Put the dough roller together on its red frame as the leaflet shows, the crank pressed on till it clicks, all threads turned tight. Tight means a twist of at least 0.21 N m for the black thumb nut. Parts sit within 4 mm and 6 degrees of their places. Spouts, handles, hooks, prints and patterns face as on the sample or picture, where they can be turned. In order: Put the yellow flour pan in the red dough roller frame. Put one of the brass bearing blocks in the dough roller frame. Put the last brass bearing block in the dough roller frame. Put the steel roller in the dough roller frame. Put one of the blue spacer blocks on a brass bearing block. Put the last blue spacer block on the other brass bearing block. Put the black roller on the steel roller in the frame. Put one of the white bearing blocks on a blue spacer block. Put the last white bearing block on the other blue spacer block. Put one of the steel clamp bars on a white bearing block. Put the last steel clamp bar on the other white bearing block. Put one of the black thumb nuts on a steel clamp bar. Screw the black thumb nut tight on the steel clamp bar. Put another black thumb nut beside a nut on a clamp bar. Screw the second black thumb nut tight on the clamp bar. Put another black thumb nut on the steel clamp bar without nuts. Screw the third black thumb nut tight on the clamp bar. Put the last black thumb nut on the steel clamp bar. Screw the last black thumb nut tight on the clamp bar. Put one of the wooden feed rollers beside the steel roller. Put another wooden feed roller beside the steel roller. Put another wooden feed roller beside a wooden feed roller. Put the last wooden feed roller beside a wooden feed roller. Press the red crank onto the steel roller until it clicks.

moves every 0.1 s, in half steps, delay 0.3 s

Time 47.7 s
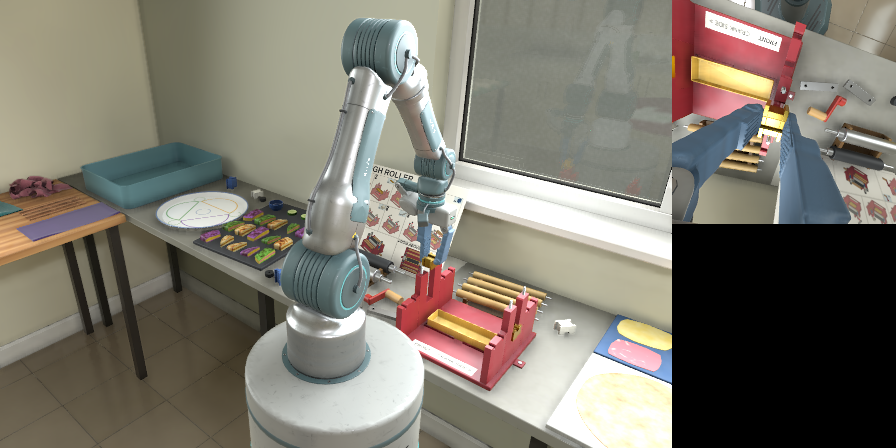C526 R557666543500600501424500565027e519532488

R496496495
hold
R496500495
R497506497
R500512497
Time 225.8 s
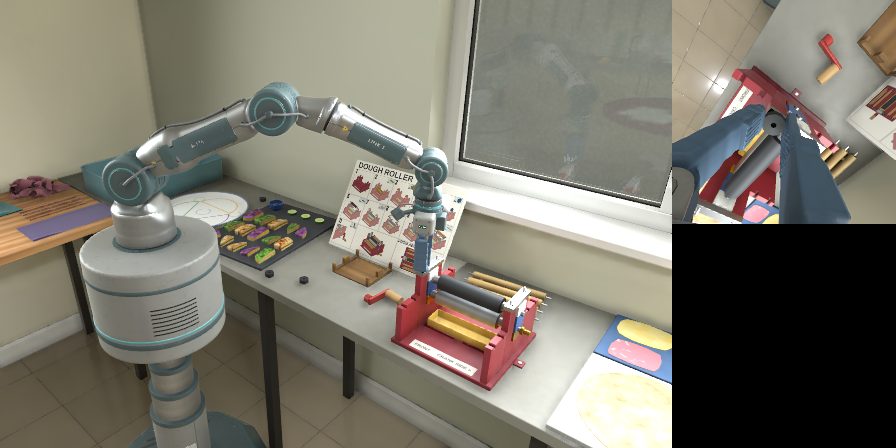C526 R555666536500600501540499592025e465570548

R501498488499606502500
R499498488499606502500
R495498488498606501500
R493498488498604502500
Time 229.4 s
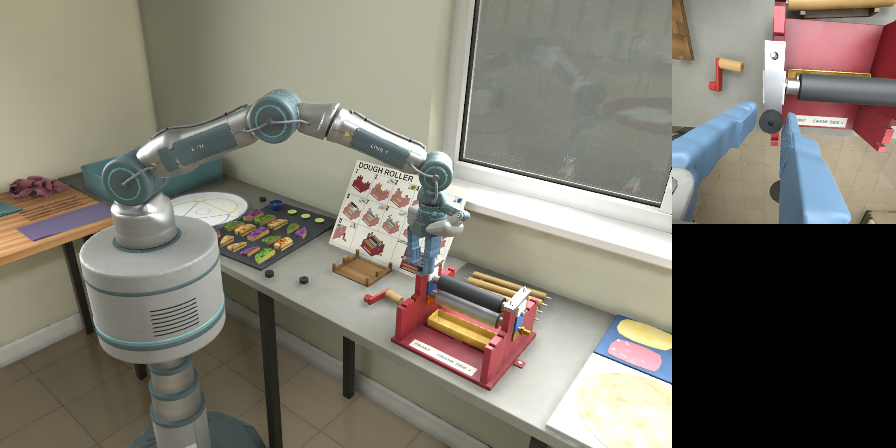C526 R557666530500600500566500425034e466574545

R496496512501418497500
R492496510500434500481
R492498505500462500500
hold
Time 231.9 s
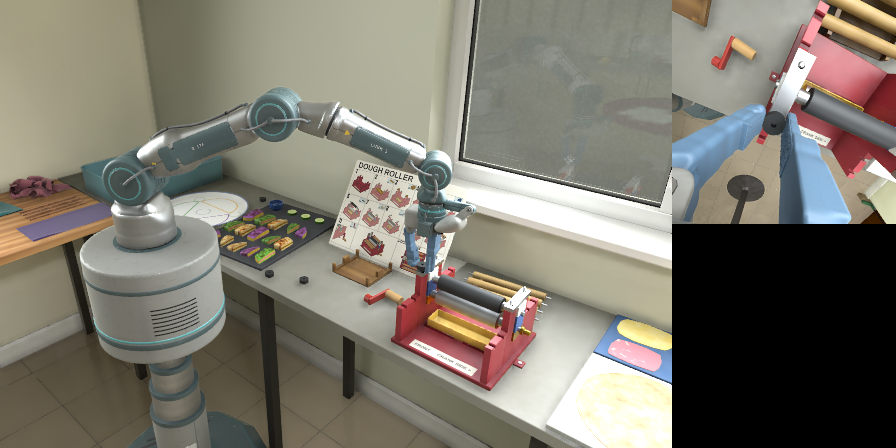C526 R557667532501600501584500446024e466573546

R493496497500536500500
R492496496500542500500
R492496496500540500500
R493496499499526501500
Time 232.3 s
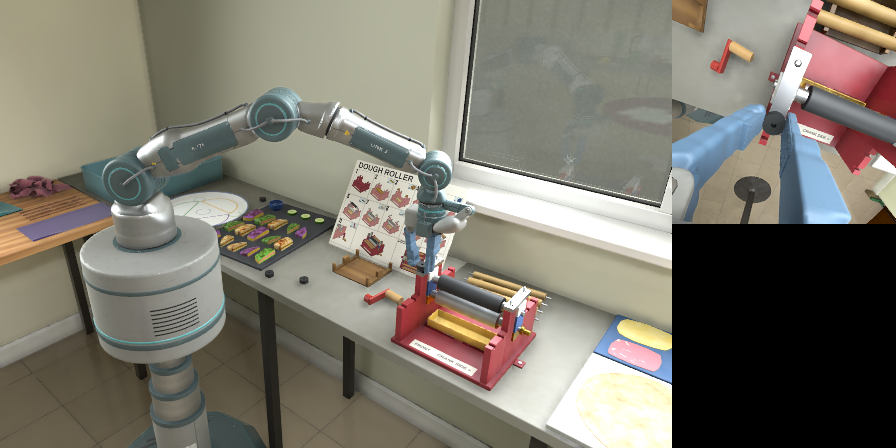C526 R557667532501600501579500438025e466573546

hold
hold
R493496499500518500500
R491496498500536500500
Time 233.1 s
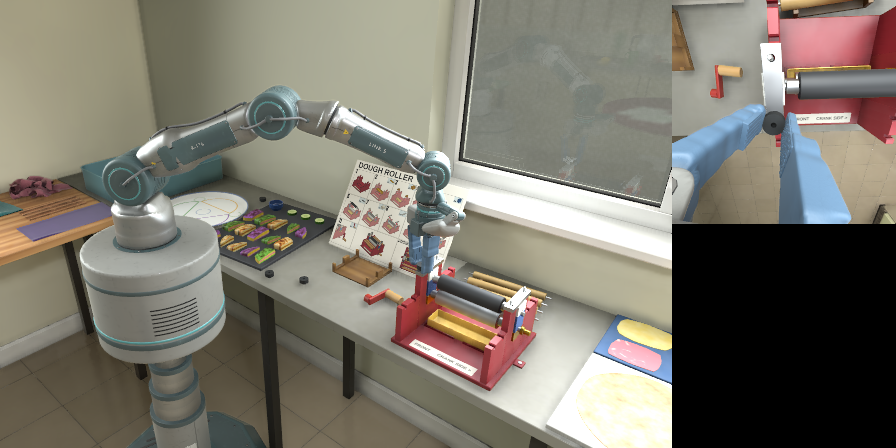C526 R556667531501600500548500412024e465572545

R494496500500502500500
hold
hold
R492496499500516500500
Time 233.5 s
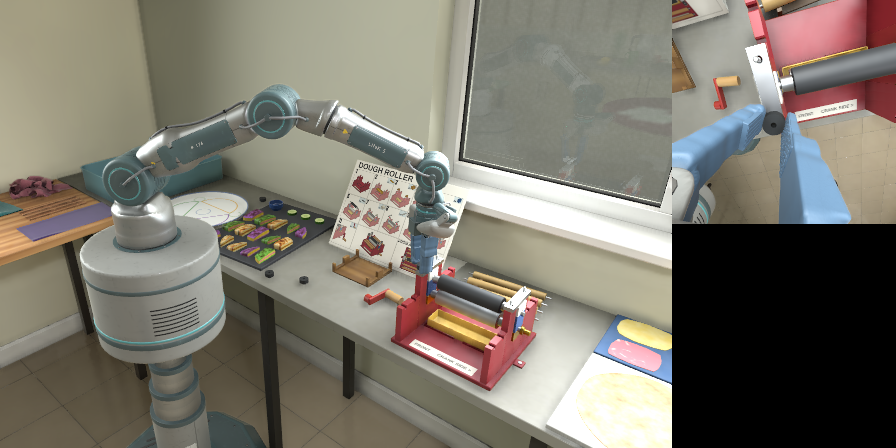C526 R555667531501600500534500406025e465571545

R492496499500530500500
R490496499499536502500
R490496500500536502500
R492496501500522500500
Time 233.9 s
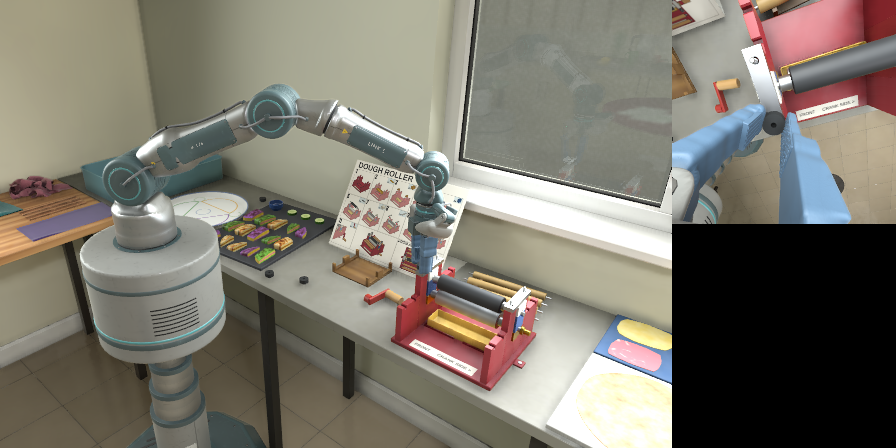C526 R555667531501600500525500403025e465571545

hold
hold
R494496500500500500510
R494496500500500500509
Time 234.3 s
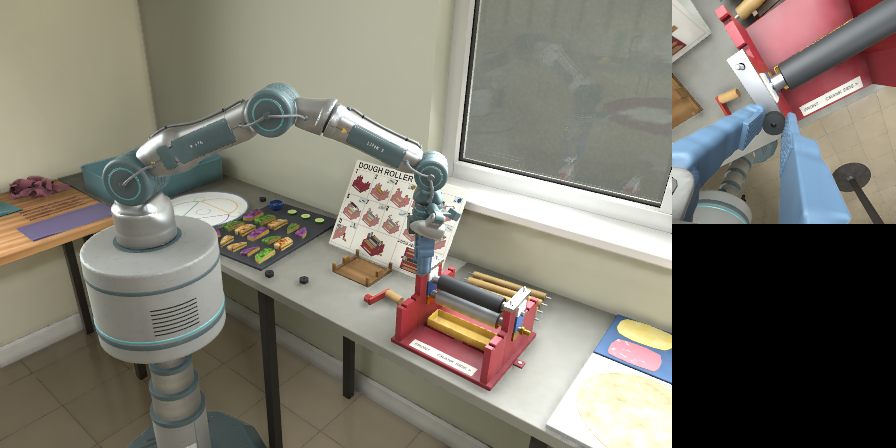C526 R554667530501600500506500400025e464570545

hold
hold
R498496502500496500500
R502498498500474500500
R506498496500446500500
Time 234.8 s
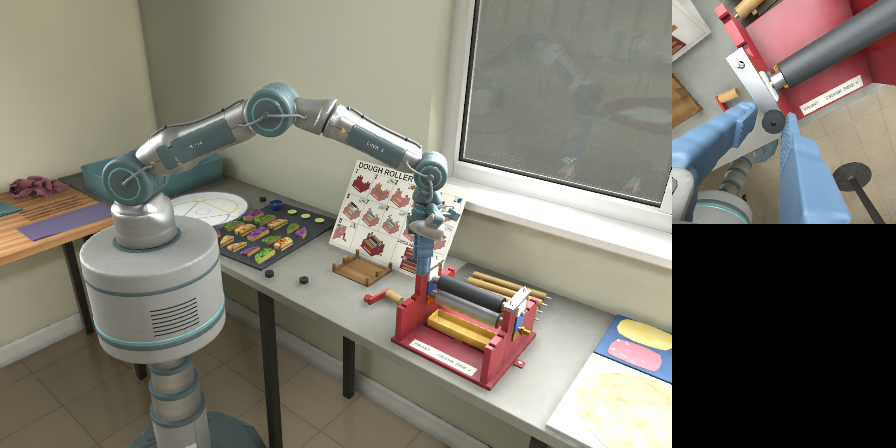C526 R554667530501600500505500400034e464570545

R508498499500424500500
R509498505500410500500
R508496508500406500500
R507496512501404498500
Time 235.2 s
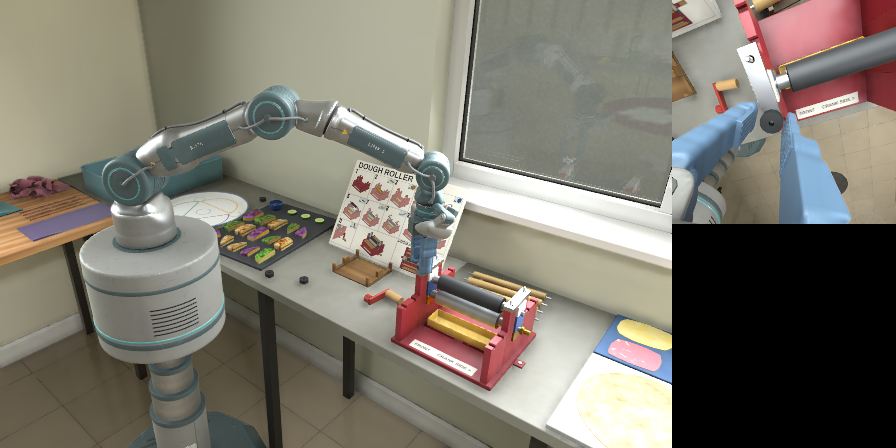C526 R555667530500600500533500406034e465572545

R504498513501404499500
R502496513499406498500
R497496512499418498500
R492496510500434500481
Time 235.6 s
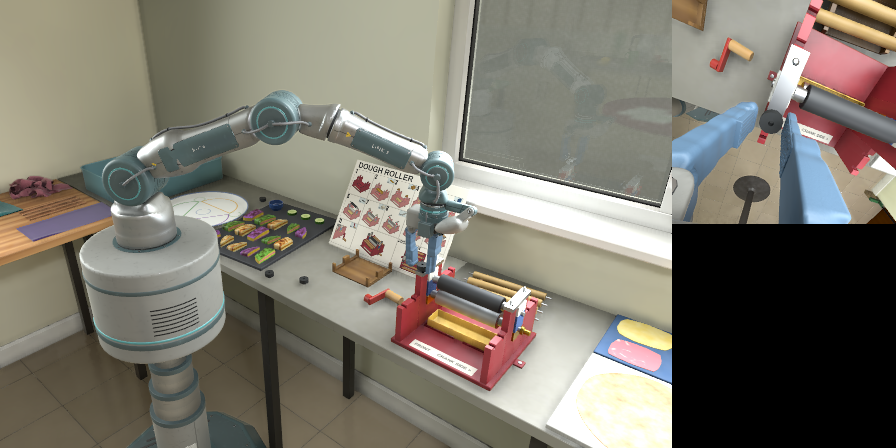C526 R557667531500600501587500450034e467575545

R492498505500462500500
hold
hold
hold
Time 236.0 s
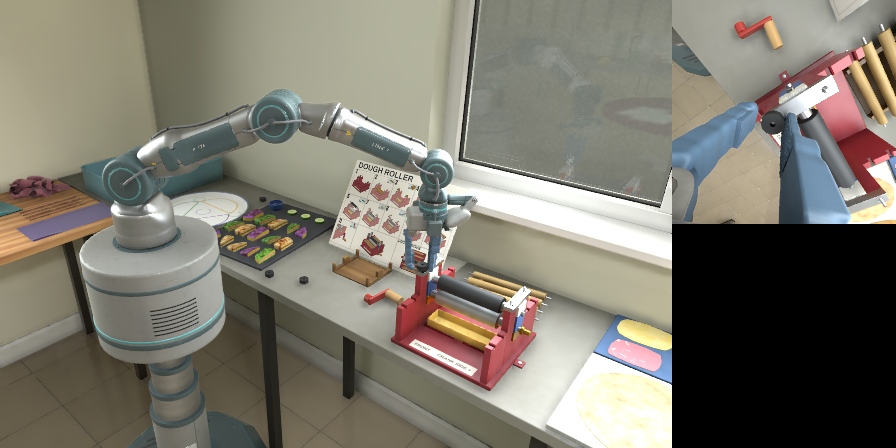C526 R557667534500600500600500504033e467574547

hold
R496496498500528500500
R494496494500558500500
R494496492500580500500
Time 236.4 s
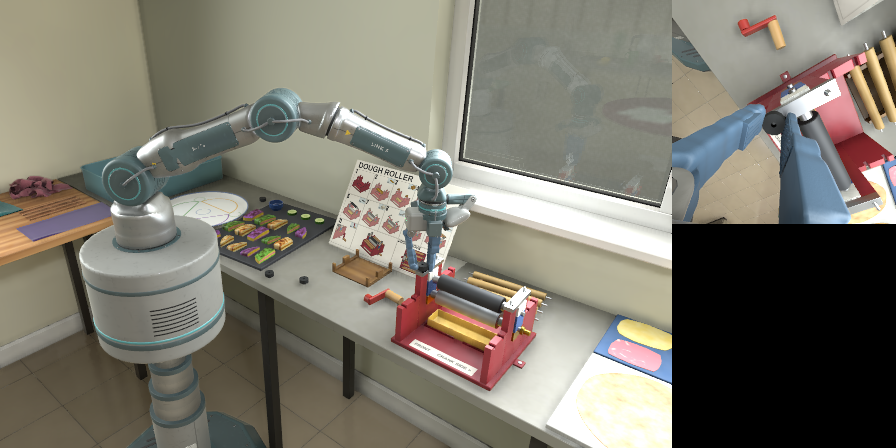C526 R557667534501600500600499506025e466574547

R493496491500590502500
R491496492501584502500
R490496494500570500500
R492496496500542500500
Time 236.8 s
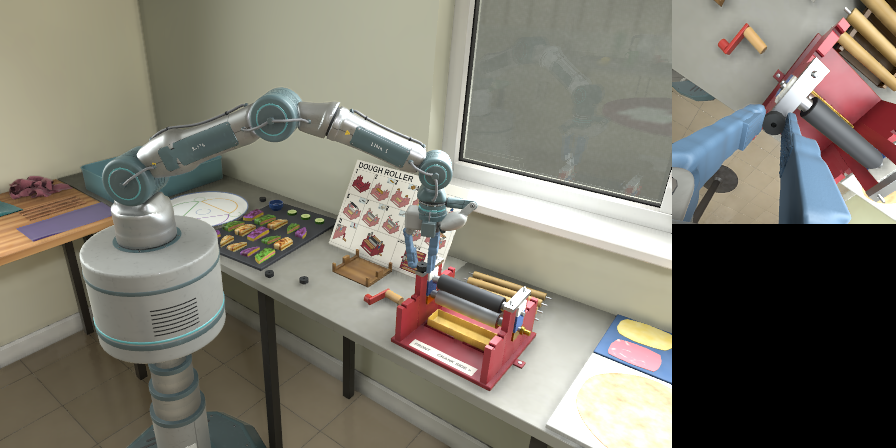C526 R557667532501600500592499461025e466573546

hold
hold
R496496499500504503510
R497496497500504503509
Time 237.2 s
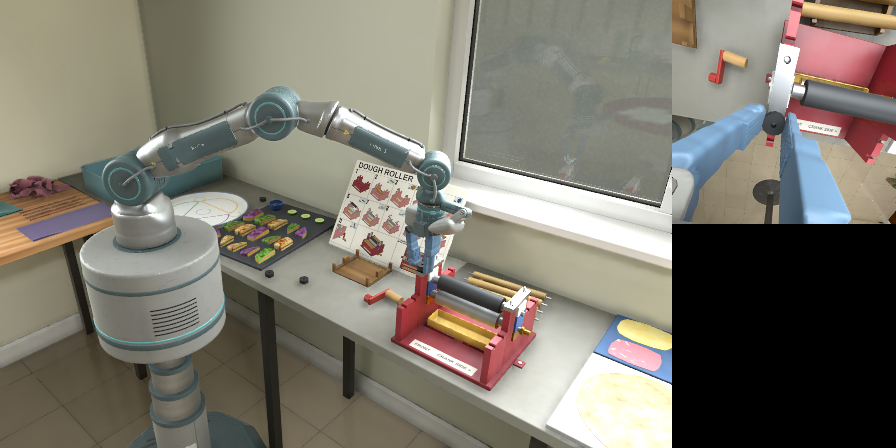C526 R556667531501600500570499428025e465572545

hold
R497498500
hold
hold
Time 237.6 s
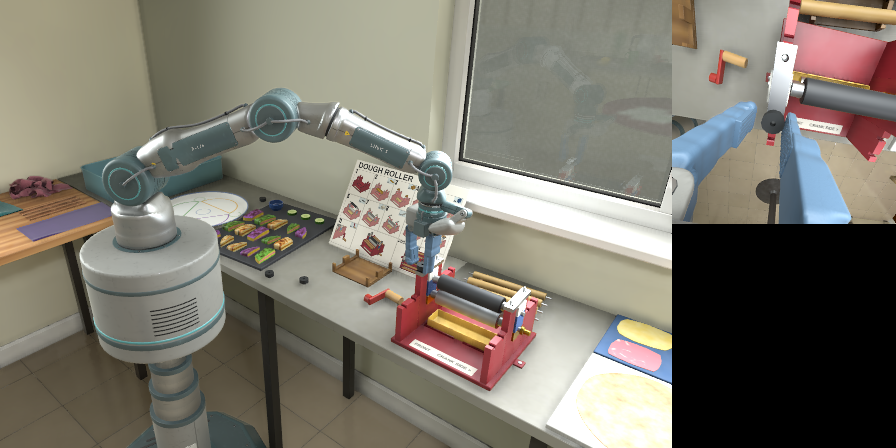C526 R556666531500600500569500427034e466573545

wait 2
R496488502
R494480503499498499500
R489466512499490499500
R482456525500482500500
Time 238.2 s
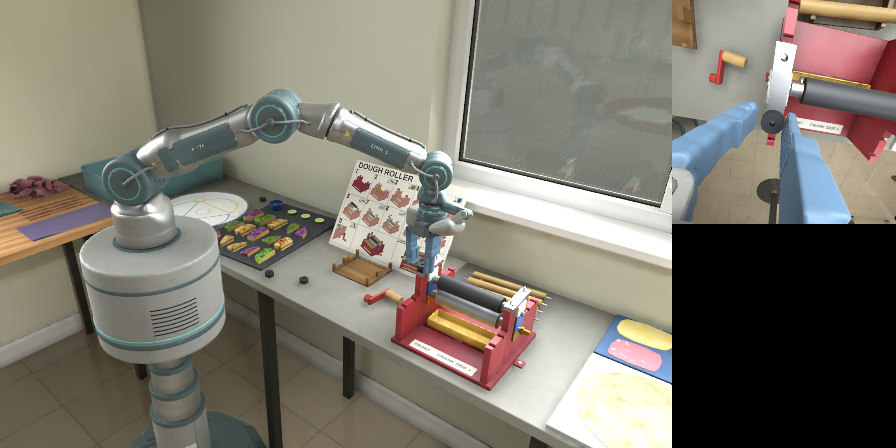C526 R556667531500600500568500427034e466574545

R466452548501470501500
R455456566500458500504
R450482574500448500500
R448500581500442500500
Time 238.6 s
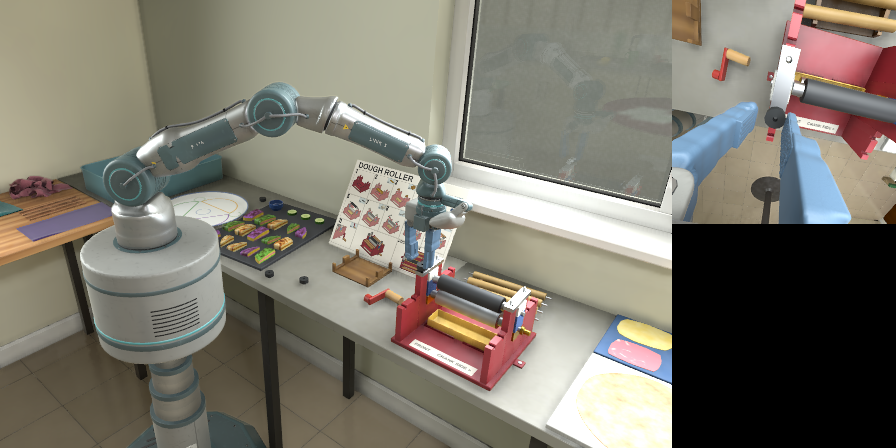C526 R555662532500600500573500432034e464569547

R443510585501438502500
R442512587499436503500
R442512587500438502500
R441512588500438502500
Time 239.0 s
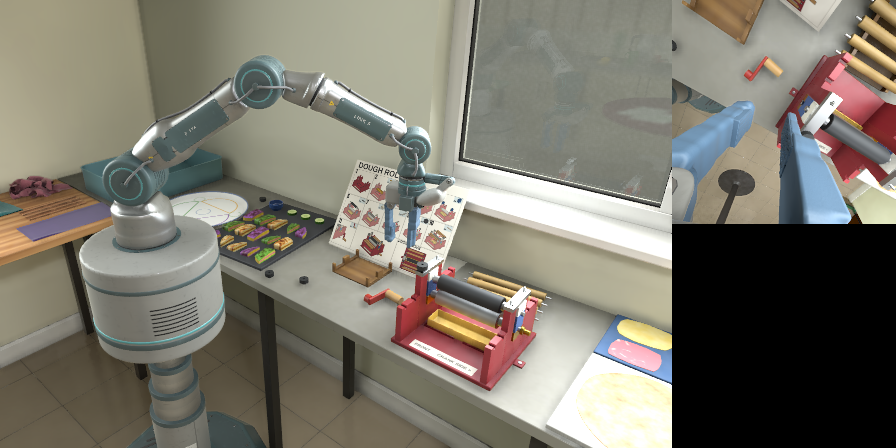C526 R545657549501600500593499463038e456555555

R441512587500438502500
R442512586500438502500
R442512587500438502500
R442512587501438503500
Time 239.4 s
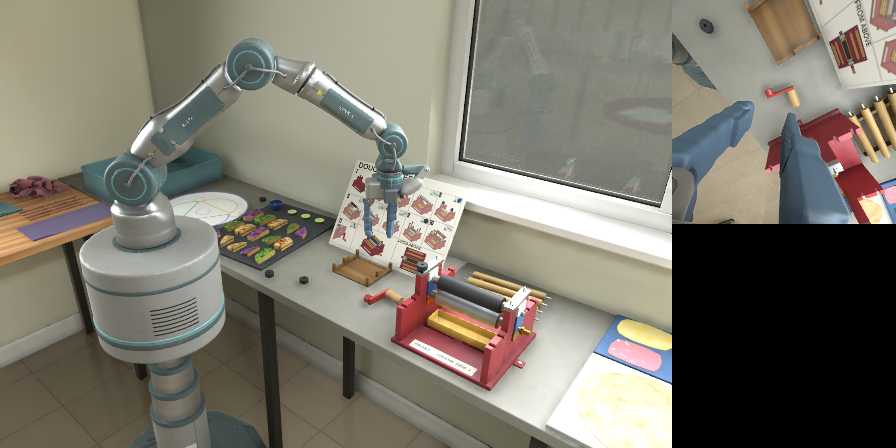C526 R534660565500600499600500505038e450548564

R442512587502438501500
R442514586502438501500
R443512588500438503500
R443512586500438503500
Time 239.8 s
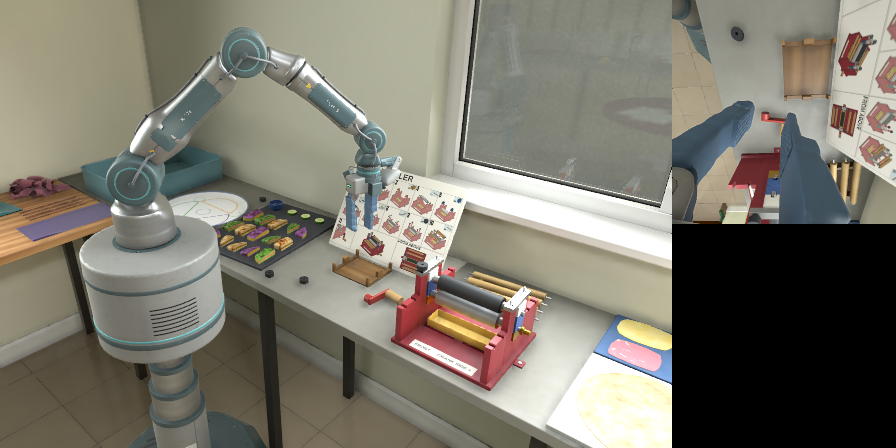C526 R520664587500600498583501555038e445543574

R444514586501438502500
R442514586502438504500
R444512587501438504500
R445512583501438504500
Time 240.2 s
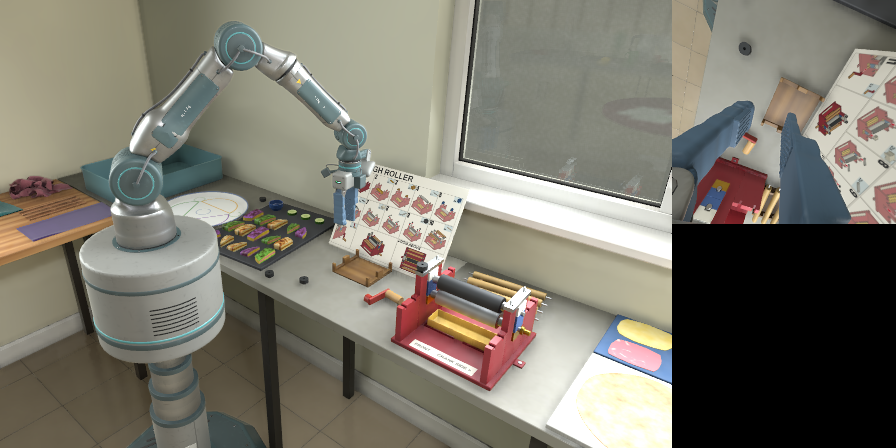C526 R508667606500600497549503587038e440541583

R449510573500446502500
R459510561502456502500
R470506544502468502500
R482502525502480502500
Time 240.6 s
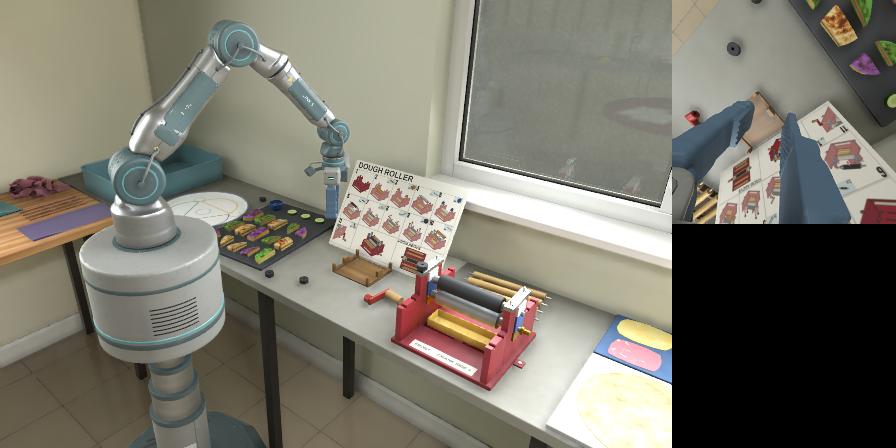C526 R496671625499600497503503600038e435541593

R492498510
R498498501500498500500
hold
R499498498
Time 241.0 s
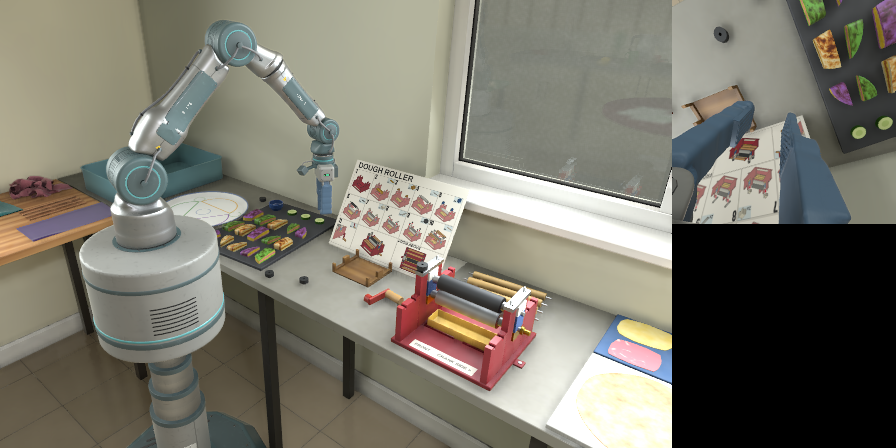C526 R489672636499600496477503597038e433541599

hold
hold
R501498496
R502498494
hold
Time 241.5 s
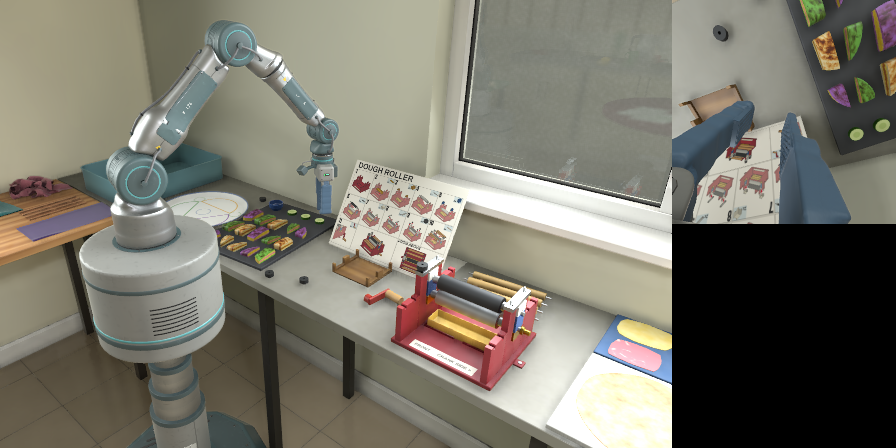C526 R489673636499600496476503597038e433542600

hold
R494500509502494501500
R487502519502484501500
R473504536500472500500
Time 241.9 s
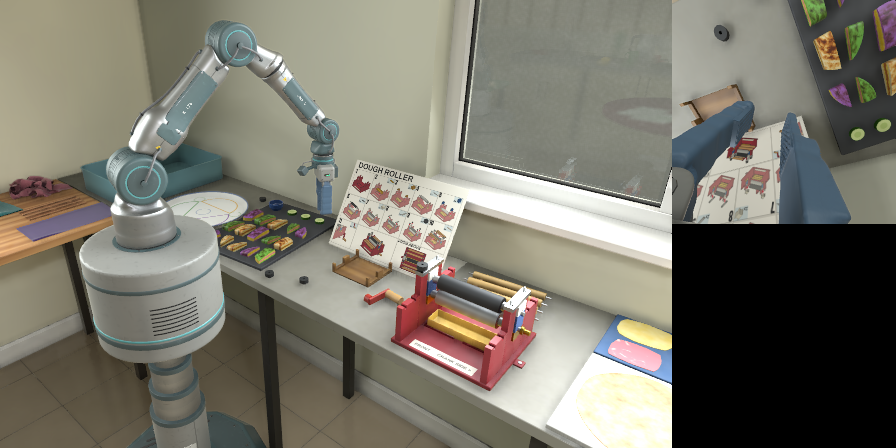C526 R489673635499600496476503597038e433542599

R462506553499460502500
R454510570499448502500
R447514581501442503500
R444514585501438503500
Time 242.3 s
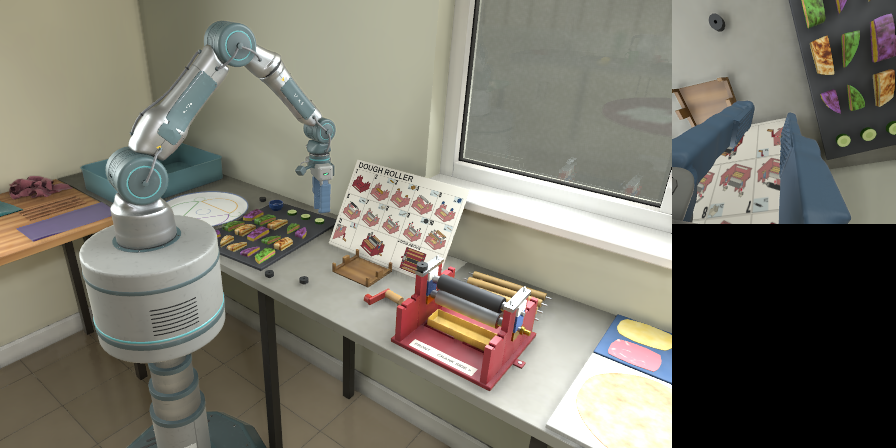C526 R486674641499600497461503592038e432542602

R444512586500438503500
R445512584501438504500
R443514584501438504500
R445514584502438503500
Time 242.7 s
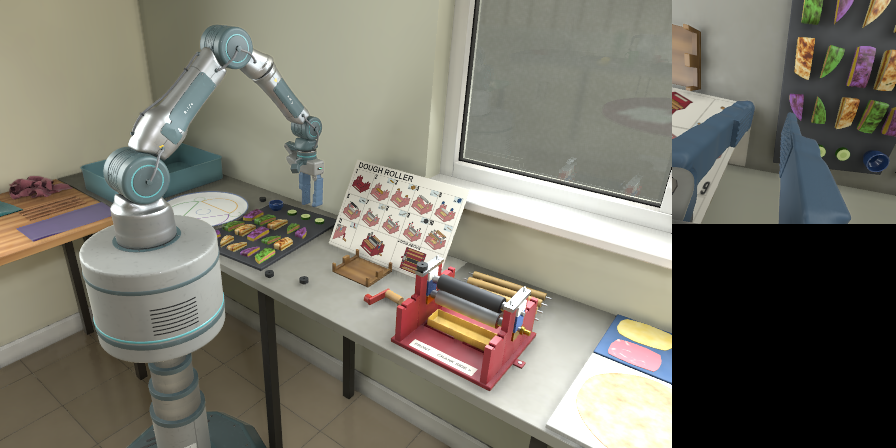C526 R476677657499600496429503571038e427545612

R445512584502438504500
R445512584502438506500
R445512586503438506500
R445514584502438504500
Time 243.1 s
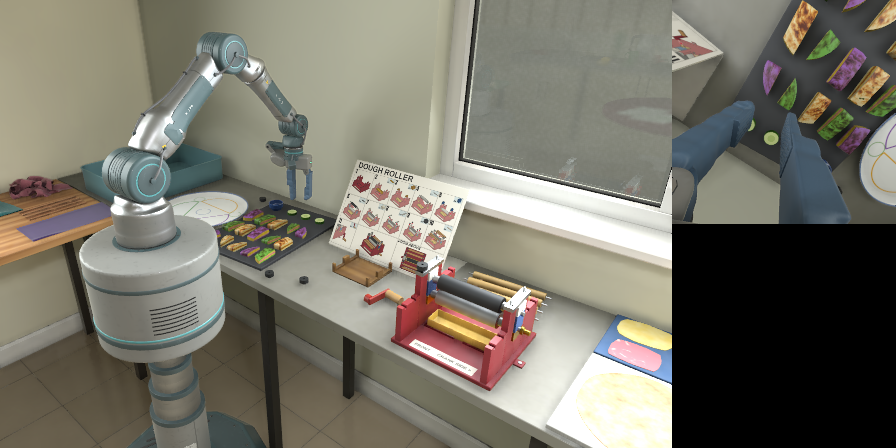C526 R462681679499600495403501524038e422551623

R446514583502438504500
R445512584501438504500
R444512584503438505500
R444512585502438505500
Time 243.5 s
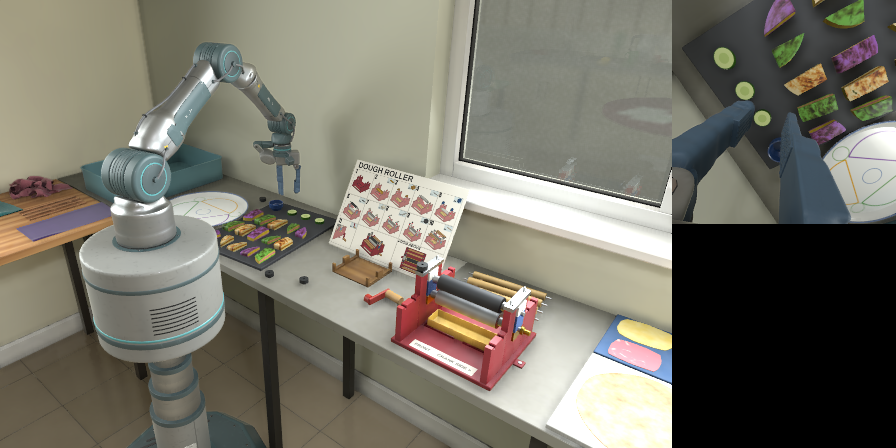C526 R450684698499600494403497477038e416558634

R445514584502438504500
R446518582502438504500
R447522579502440504500
R454534570501448504500
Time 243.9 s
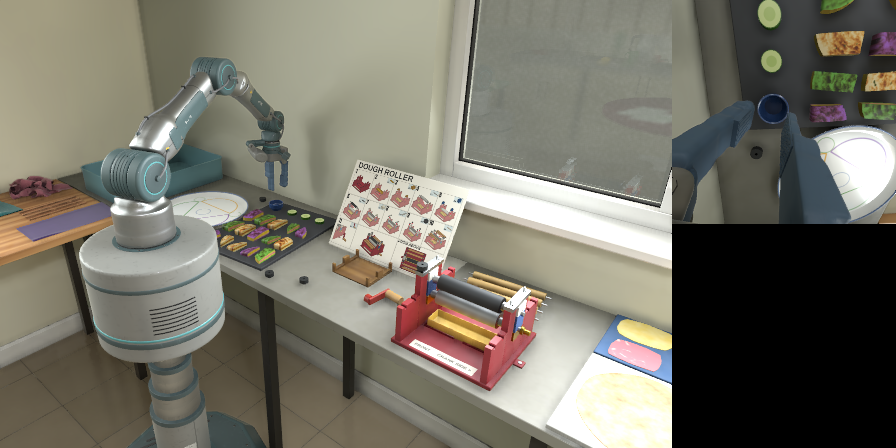C526 R437687717498600493424494435038e410570645

R463544556502458503500
R476546536504472503500
R485540520503482503500
R492528507503492501500
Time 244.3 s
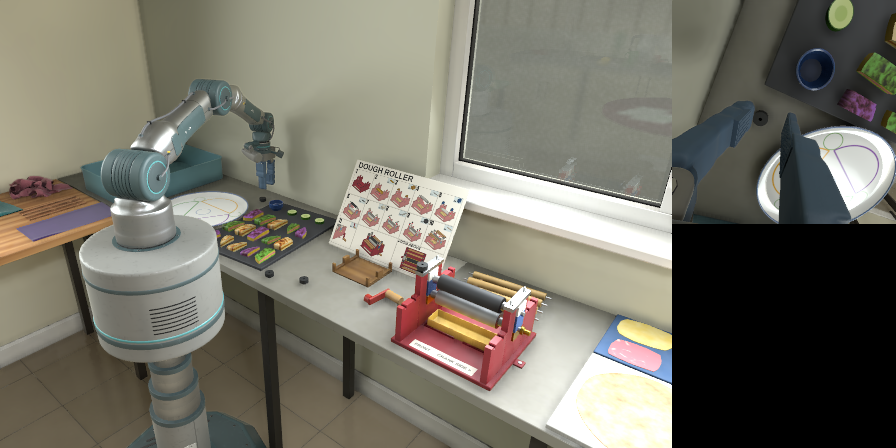C526 R427694734498600492458492410038e404587654

R498516501
R499504498
R501500496
hold
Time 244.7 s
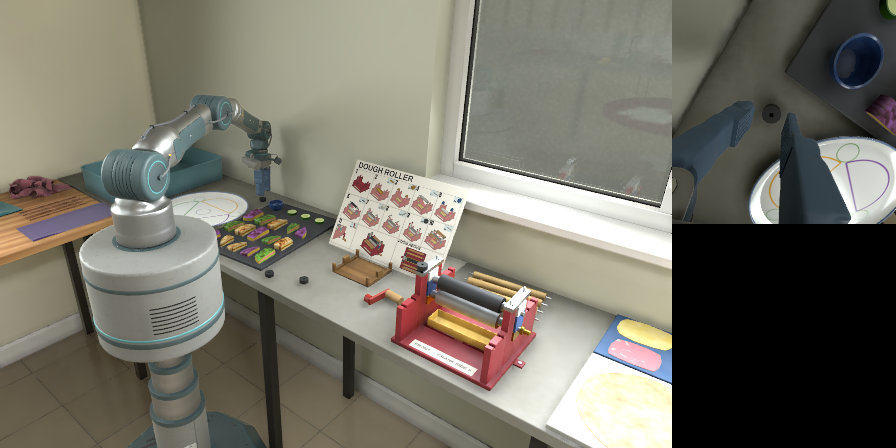C526 R423703738498600493469493405038e402600658

hold
hold
hold
R499502498
R497508499
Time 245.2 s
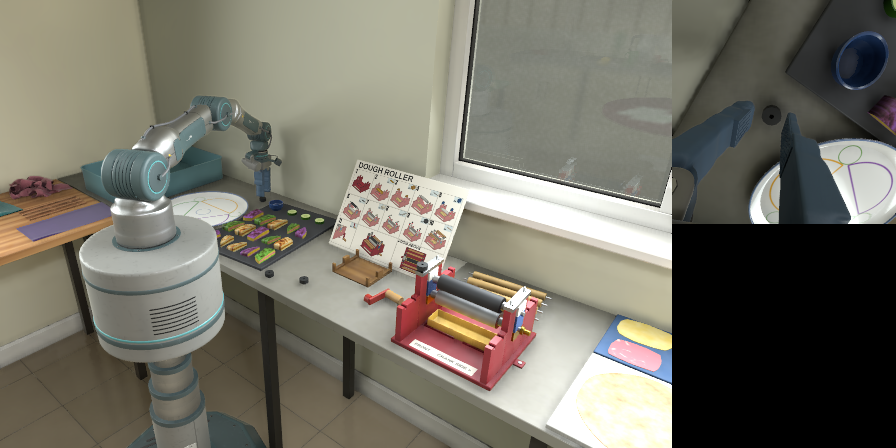C526 R424703738498600493469493405038e402600658

R497514497
R497520497500498500500
R499522498
R499520498
R499514496
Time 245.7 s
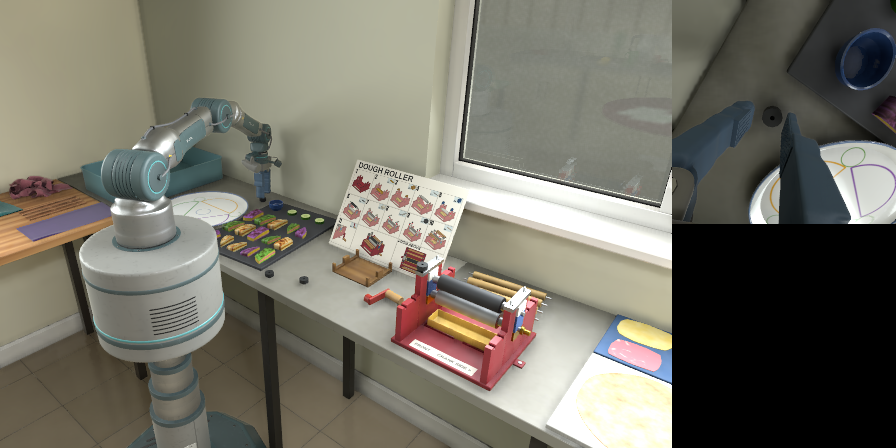C526 R423705739498600493469493405038e402602658

R499508496502500499477
hold
R499498498500500500500
hold
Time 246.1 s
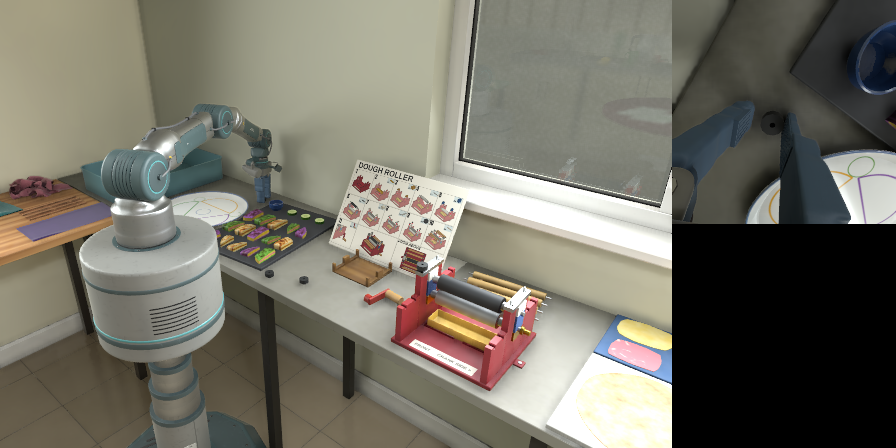C526 R423711739498600493470493405038e402607659

R499498498
hold
hold
hold
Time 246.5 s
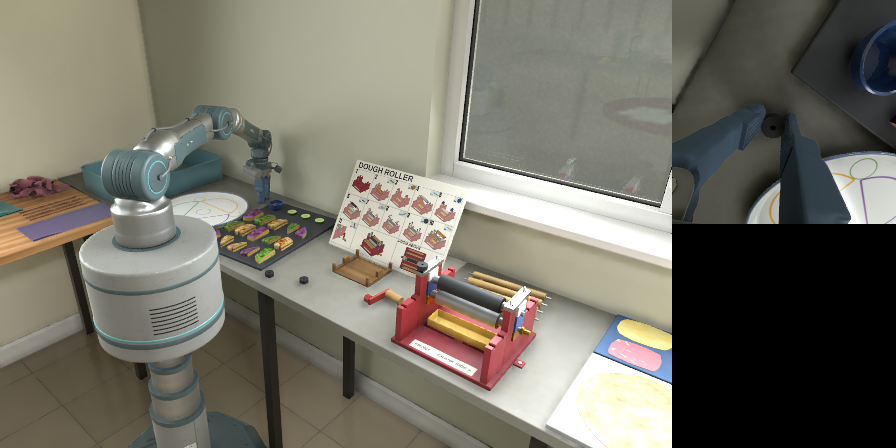C526 R423711739498600493470493405025e402608659

hold
R499488496
R500478494
R505460484500496500500
R511446469500492500500
R519434450502490499500
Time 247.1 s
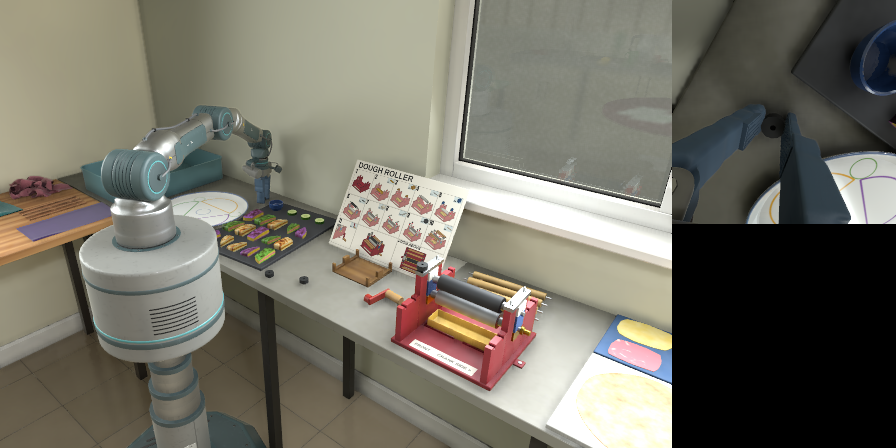C526 R423711739498600493470493405025e402608659

R526432434500488500500
R530436421500486500500
R533444413500486500500
R537450408500486500500
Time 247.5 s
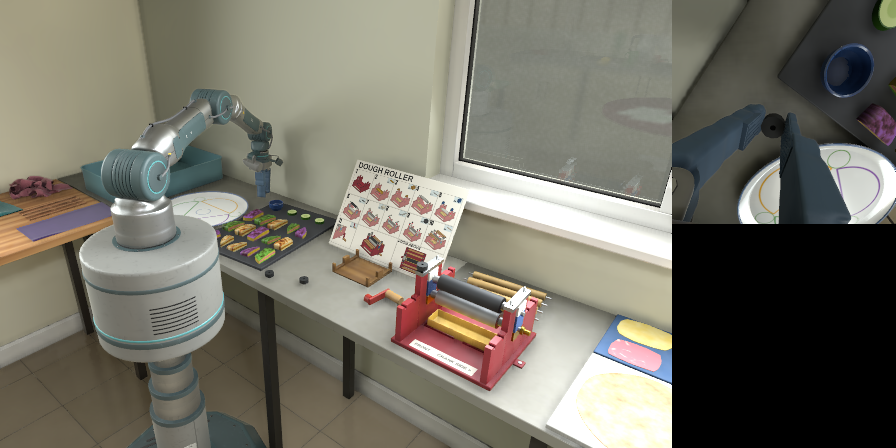C526 R426701733499600494474494404025e403591656

R539454407498486500500
R539458406498486500500
R539460404498486500500
R537460403498486500500
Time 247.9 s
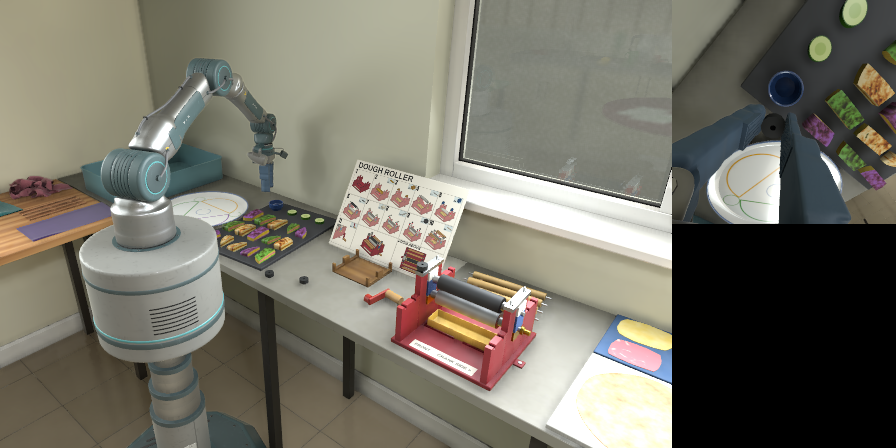C526 R433689715499600495485495401025e407568645

R538460404500486500500
R538460406500488500500
R539462405498488500500
R539462406498486500500
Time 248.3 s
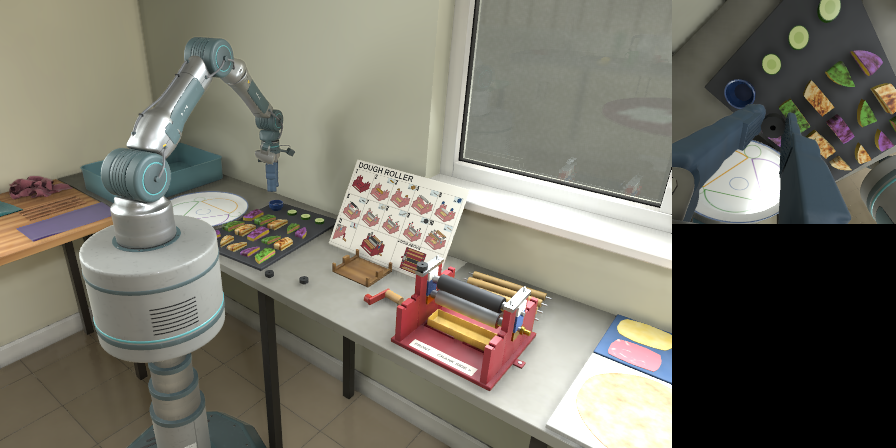C526 R441681698499600495494495400025e411553633

R539462405500486500500
R538460404500486500500
R537460404498488500500
R538460405498488500500
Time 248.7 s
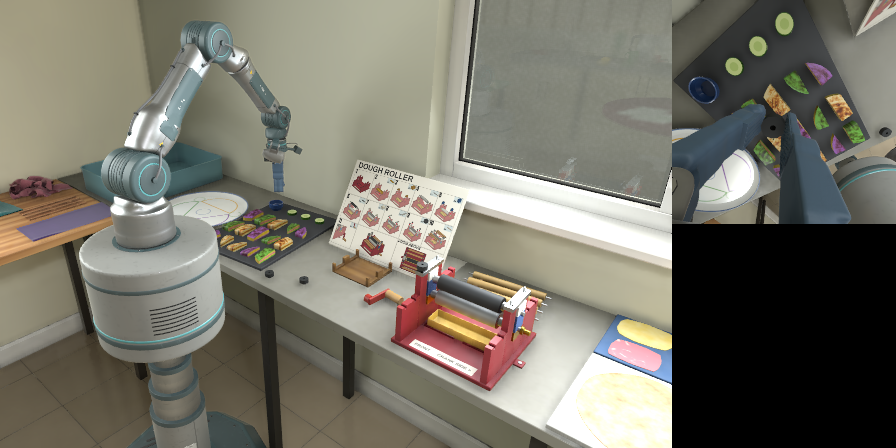C526 R451672675500600495506495400025e413542619

R539462408498486498500
R534466416498488498500
R528472430498490500500
R519480453
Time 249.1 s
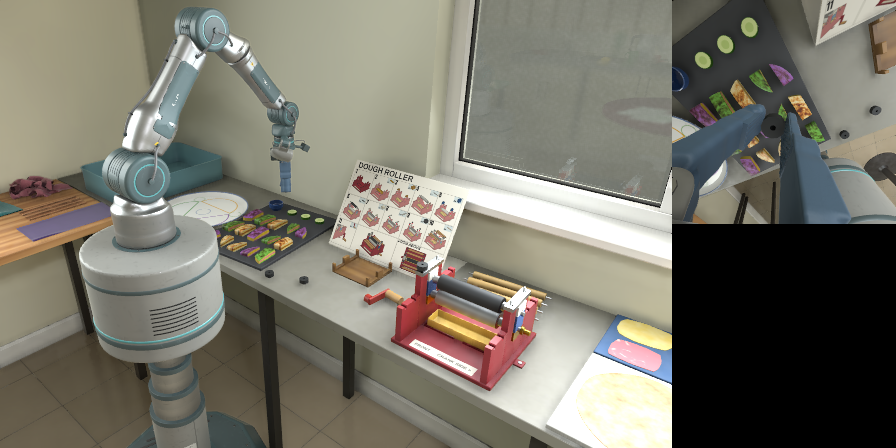C526 R459664654500600496515496401025e414533605

R512488474500496500500
R505492487
R502494492
R501496494
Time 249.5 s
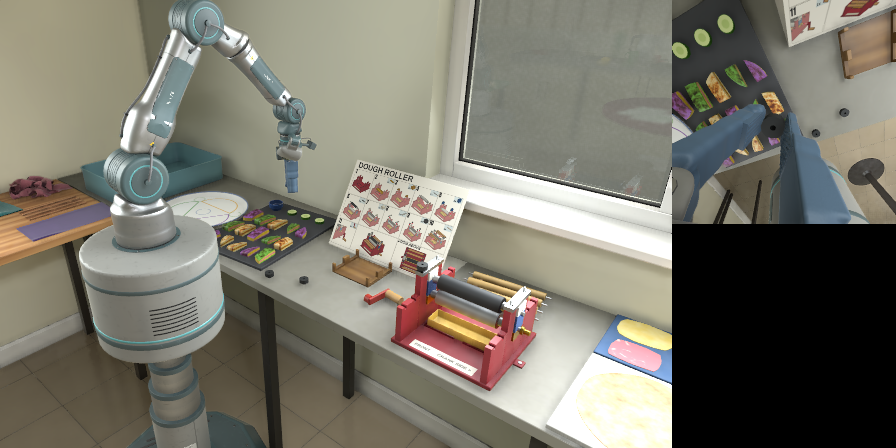C526 R466659639501600496523496403025e414528596

hold
hold
hold
B498499500
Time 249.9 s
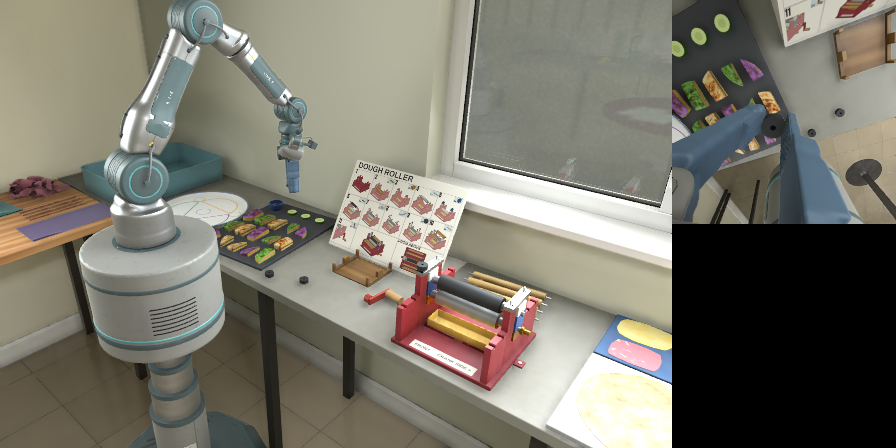C526 R467658637501600496524496403025e413528594

B493498500
B485495500
B476492500
B468489500
B461487500
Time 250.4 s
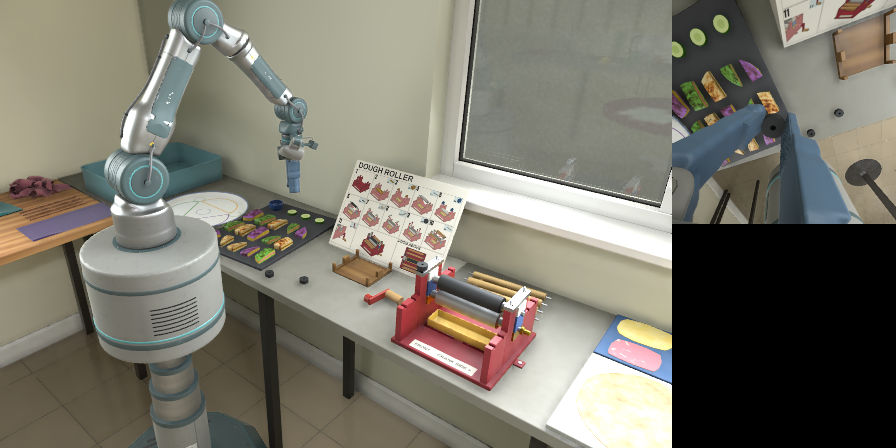C526 R468658637501600496524495403025e415528593

B454485500
B448483500
B444481500
B440480500
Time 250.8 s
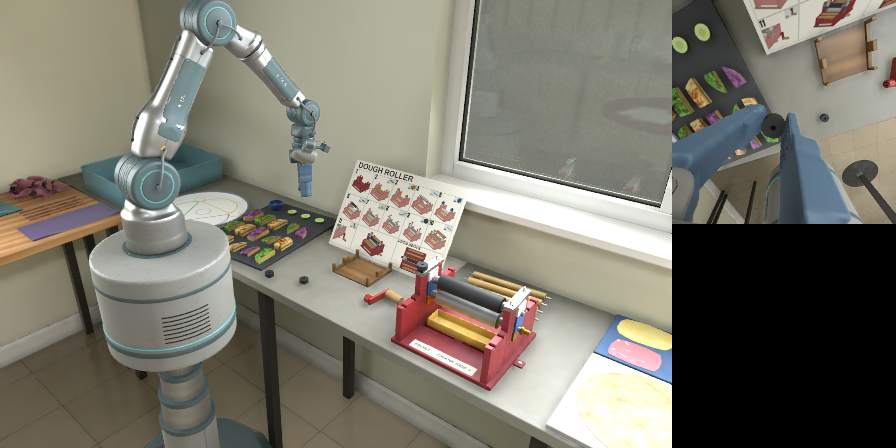C526 R479658628501600496524496403025e425528585

B437479500
B434479501
B433478501
B434478500
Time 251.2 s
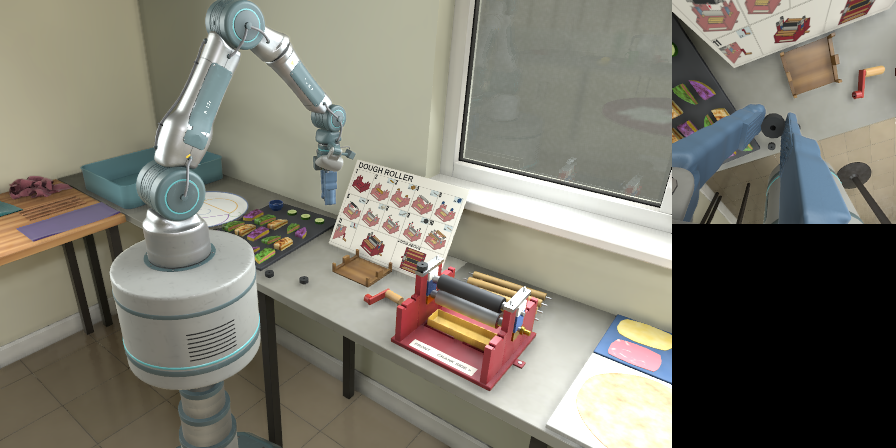C526 R498658612501600496524496403025e445528568

B435478500
B437479500
B440480500
B444482500
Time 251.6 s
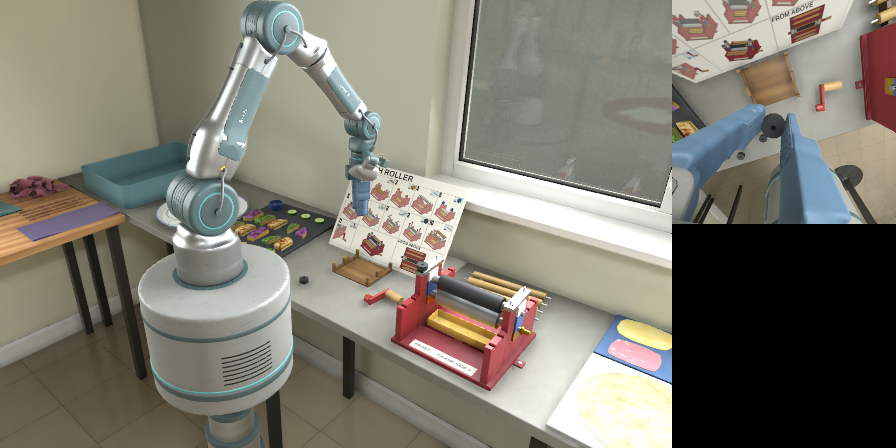C526 R522658592501600496524496403025e468528549

B449484500
B456485500
B462487500
B469490500
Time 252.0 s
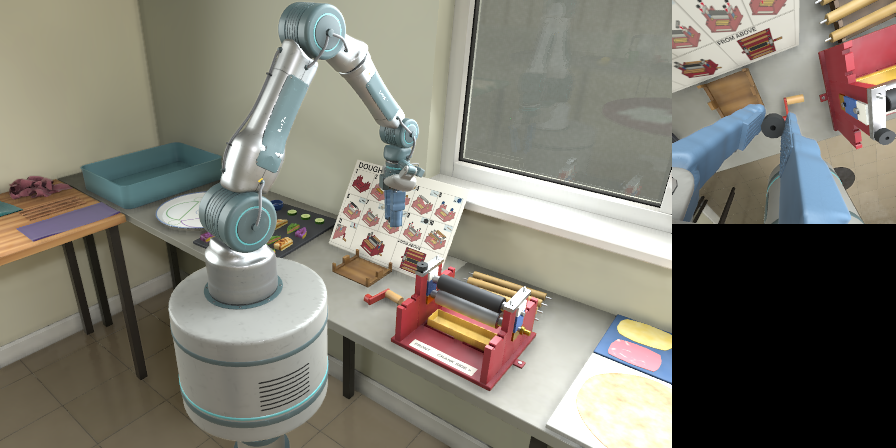C526 R543658575501600496524496403025e490528531

B477493500
B485495500
B493497500
hold
